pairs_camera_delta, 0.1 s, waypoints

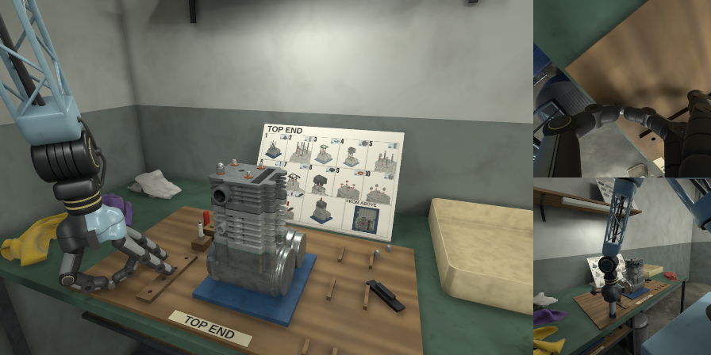R -322 218 623, 7 92 38, 87 -25 43, 6, tips 0 -16 158, 30 111 168, 0 12 160, -30 111 168. Base. Camera 442, -1 -94 -35

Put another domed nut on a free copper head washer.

position x=-1 y=-44 z=-17 rotation rx=-0.1 ry=-10.1 rz=-3.9 grip=-6 thumb thumb_x=+0 thumb_y=+6 thumb_z=-3 index index_x=+0 index_y=-12 index_z=+6 middle middle_x=+0 middle_y=-8 middle_z=-4 ring ring_x=+0 ring_y=-3 ring_z=+2 | base forward=+1 left=+0 turn_left=+0.0
